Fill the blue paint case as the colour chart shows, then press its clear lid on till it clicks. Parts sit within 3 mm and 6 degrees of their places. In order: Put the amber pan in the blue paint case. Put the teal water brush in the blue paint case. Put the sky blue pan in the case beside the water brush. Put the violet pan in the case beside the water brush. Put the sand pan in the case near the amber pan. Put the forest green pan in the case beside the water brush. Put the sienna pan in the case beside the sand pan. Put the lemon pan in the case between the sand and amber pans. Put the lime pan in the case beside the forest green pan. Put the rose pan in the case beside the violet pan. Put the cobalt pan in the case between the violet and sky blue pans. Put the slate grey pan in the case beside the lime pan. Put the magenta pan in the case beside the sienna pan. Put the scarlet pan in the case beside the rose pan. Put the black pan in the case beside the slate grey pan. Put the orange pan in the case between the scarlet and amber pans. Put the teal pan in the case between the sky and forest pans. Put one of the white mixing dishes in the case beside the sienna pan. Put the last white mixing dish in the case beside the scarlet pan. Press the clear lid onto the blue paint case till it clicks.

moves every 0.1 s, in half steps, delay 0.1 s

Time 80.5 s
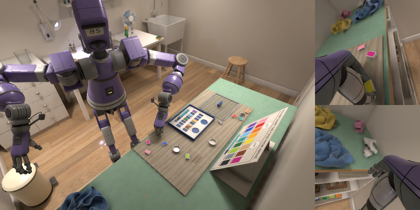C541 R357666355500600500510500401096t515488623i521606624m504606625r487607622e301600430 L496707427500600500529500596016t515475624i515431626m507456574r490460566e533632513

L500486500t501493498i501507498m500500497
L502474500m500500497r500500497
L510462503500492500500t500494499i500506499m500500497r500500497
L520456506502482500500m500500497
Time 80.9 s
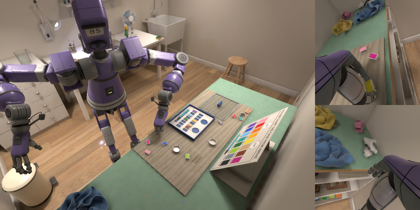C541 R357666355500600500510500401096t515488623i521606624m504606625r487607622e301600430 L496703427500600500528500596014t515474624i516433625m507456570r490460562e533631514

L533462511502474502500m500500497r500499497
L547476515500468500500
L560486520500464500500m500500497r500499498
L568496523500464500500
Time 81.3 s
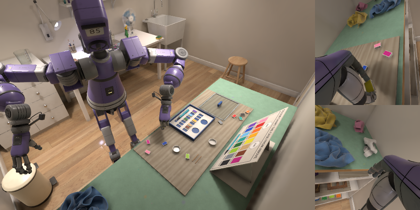C541 R357666355500600500510500401096t515488623i521606624m504606625r487607622e301600430 L505695430500600500507500600014t515474624i515433625m507456567r490459559e533625520

L572500523500464500500r500499499
L574500523500464500500
L572500523500464500500
L574500523500464498500
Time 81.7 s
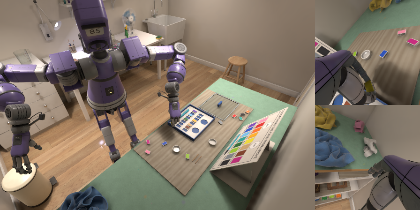C541 R357666355500600500510500401096t515488623i521606624m504606625r487607622e301600430 L520695435499600500480500598014t515474624i515433625m507456565r490458558e531620526

L572500521500464498500
L574500523500464500500
L574502523500464500500
L572502523500464498500
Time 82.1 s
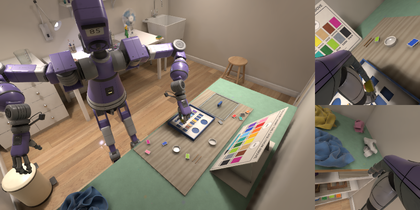C541 R357666355500600500510500401096t515488623i521606624m504606625r487607622e301600430 L536695440499600500454500589014t515474624i515433625m507456565r490458558e530616530

L564506520500464498500
L555512517500466500500
L539522512500472500500
L525530507500478498500
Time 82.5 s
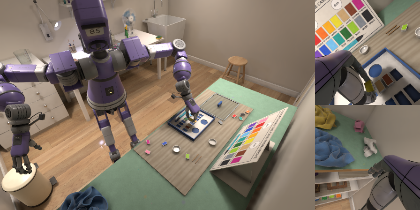C541 R357666355500600500510500401096t515488623i521606624m504606625r487607622e301600430 L549697445500600500433500574014t515474624i515433625m507456565r490458558e530615531

L512530503
L502524500
L500514500500500500500
hold
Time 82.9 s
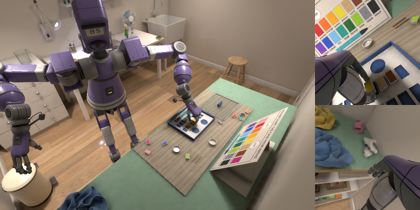C541 R357666355500600500510500401096t515488623i521606624m504606625r487607622e301600430 L552703445500600500428500569014t515474624i515433625m507456565r490458558e530618529

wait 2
L498504500
L498506500500498500500
L500508500
L500506500
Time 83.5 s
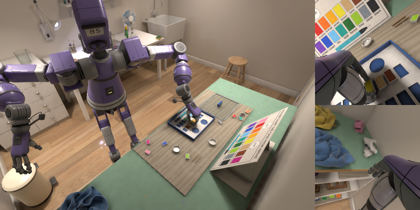C541 R357666355500600500510500401096t515488623i521606624m504606625r487607622e301600430 L551704445500600500427500569014t515474624i515433625m507456565r490458558e531619528

hold
hold
hold
Lt500497499i501503499
Lt500499500i500501500
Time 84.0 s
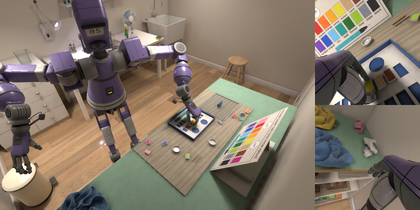C541 R357666355500600500510500401096t515488623i521606624m504606625r487607622e301600430 L551705445500600500427500568014t515474624i515433625m507456565r490458558e531619528

Lt500501500i500499500
Lt500502500i500498500
Lt500502500i500498500
Lt500502500i500498500
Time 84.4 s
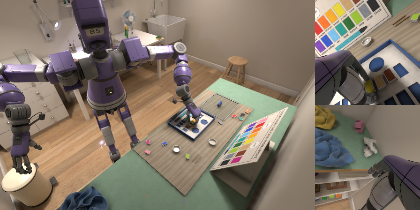C541 R357666355500600500510500401096t515488623i521606624m504606625r487607622e301600430 L551705445500600500427500568017t515475624i515431625m507456565r490458558e531619528

Lm500500503r500501502
Lt500502500m500500506r500501505
L500496500i500499500m500500506r500502506
L500486500m500500506r500501505
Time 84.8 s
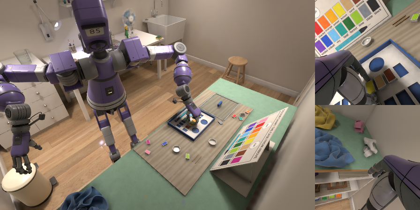C541 R357666355500600500510500401096t515488623i521606624m504606625r487607622e301600430 L551705445500600500427500568020t515477624i515429625m507456569r490459561e531619528

L499476494500506500500m500500502r500501504
L496470483500512500500m499500502
L491470467500522500500m499500502
L487476446500530500500
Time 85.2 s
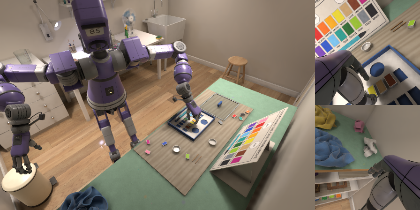C541 R357666355500600500510500401096t515488623i521606624m504606625r487607622e301600430 L551699443500600500431500573021t515478624i515428625m506456573r490460566e530618529

L483486428500536500500m500500501e514520459
L478494413500536500500e516530443
L477496405500536500500
L475502405500536500500
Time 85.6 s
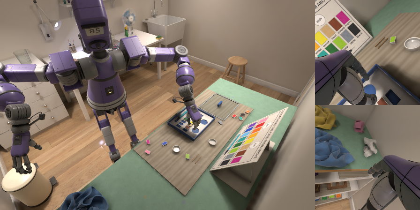C541 R357666355500600500510500401096t515488623i521606624m504606625r487607622e301599430 L547697426500600500453500588021t515478624i515428625m506457574r490460566e533622521

L475500407498536500500
L475498405498536500500
L477498407500536498500
L475500405500536498500
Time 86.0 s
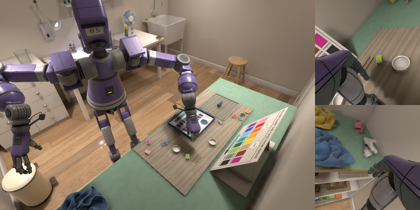C541 R357666355500600500510500401096t515488623i521606624m504606625r487607622e301599430 L542697406500600500478500598021t515478624i515428625m506457574r490460566e535630504

L477502411500538500500
L480504422498538500500
L486506440498532500500
L490510461500524500500
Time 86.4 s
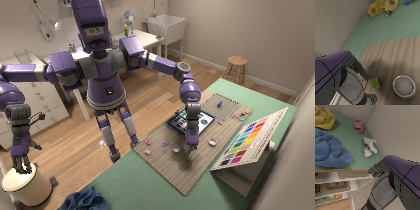C541 R357666354500600500510500401096t515488623i521606624m504606625r487607622e301599430 L537697387500600500506500600021t515478624i515428625m506457574r490460566e534634485

L494512477500516498500e493504469
L497512490e497500486
L500508498
hold
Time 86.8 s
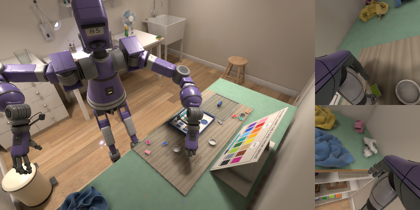C541 R357666354500600500510500401096t515488623i521606624m504606625r487607622e301599430 L536700383500600500516500599021t515478624i515428625m506457574r490460566e532636478

hold
hold
L502516500
L502532500500502502500
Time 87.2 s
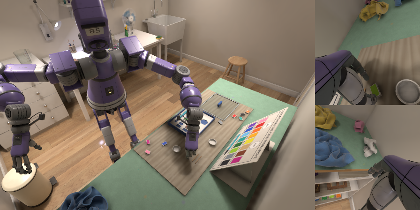C541 R357666355500600500510500401096t515488623i521606624m504606625r487607622e301599430 L536700383500600500516500599021t515478624i515428625m506457574r490460566e532636478

L500534500
L500524500
L500514500
hold
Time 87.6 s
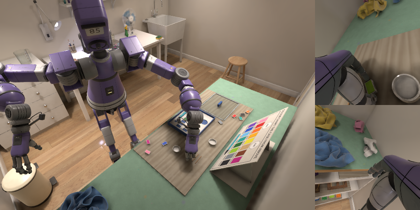C541 R357666355500600500510500401096t515488623i521606624m504606625r487607622e301599430 L536706383499600500516500599021t515478624i515428625m506457574r490460566e530639477

hold
Lt500498500i500502500
Lt500496500i500508500
Li500509500
Lt500496500i500505500
Lt500499500i500501500
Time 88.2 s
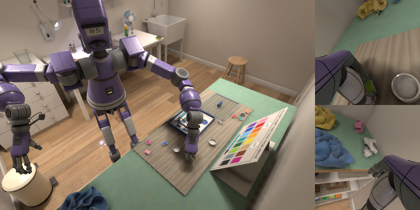C541 R357666355500600500510500401096t515488623i521606624m504606625r487607622e301599430 L536707383499600500516500599016t515476624i515433626m506457574r490460566e530639476

Lt501494499i501505499m500500498r500500498
L500498500t501493499i501506498m500500497r500500497
L500488500t501492499i501508498m500500497
L502474502500498500500m500500497r500500497
L501460512500492500500t500492498m500500497r500500497
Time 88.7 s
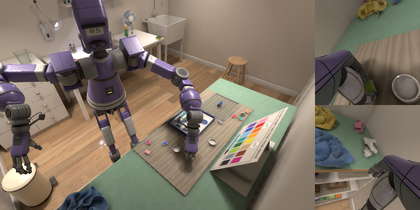C541 R357666355500600500510500401096t515488623i521606624m504606625r487607622e301599430 L536705383499600500516500599015t515475624i516434625m506456571r490460563e530639477

L501454526500482500500m500500497
L501462546500474500500m500500497r500500497
L501472566500468500500
L502486585500466500500m500500497r500499498
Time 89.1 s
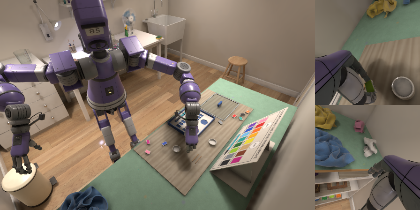C541 R357666354500600500510500401096t515488623i521606624m504606625r487607622e301599430 L536696391500600500501500600014t515474624i516434625m506456567r490460560e534634485

L503496597500464502500
L504500603500462502500
L504500601500464502500t501493499m500499499r500499499
L504502603502464502500
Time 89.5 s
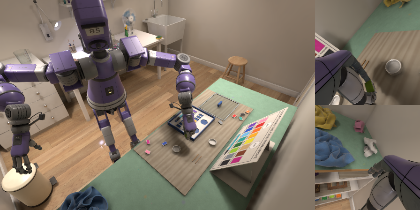C541 R357666355500600500510500401096t515488623i521606624m504606625r487607622e301599430 L537695412500600499474501597014t515474624i515434625m506456565r490459558e535629505

L502502599502464502500
L502500601500464500500
L502502601500464500500
L503508589502464502500
